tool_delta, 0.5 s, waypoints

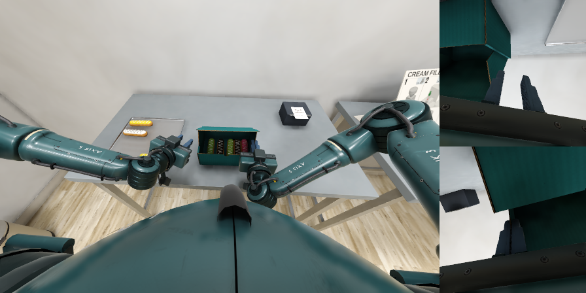R 127 407 354, 8 15 98, -100 -3 8, 1. L -123 386 351, 24 43 87, -91 -21 35, 29. Base. Head 4 50. Camera 522, 0 77 64, 100 0 0

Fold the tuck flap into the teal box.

R500499500500499500499 L444517483536534540541
